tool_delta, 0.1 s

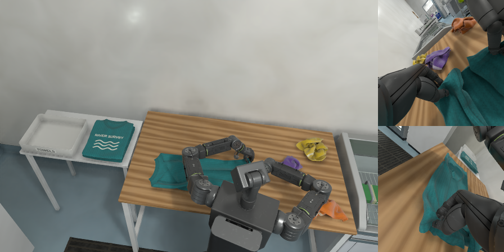R 404 1563 1051, 10 99 -3, -96 10 27, 2, tips 12 22 104, 17 37 104, 4 38 105, -11 39 103, -24 40 92. L 426 1562 1210, 10 99 0, -99 10 0, 1, tips 15 -32 105, 17 -48 106, 2 -44 105, -10 -39 102, -23 -40 92. Base. Camera 1651, 2 72 69, 100 -3 0

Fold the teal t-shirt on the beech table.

R500500500500500500498t504531487i498485491m500492495r500500500l500501500 L500500500500500500499t502469483i499519491m502509495r500503499l500500500 B500500500
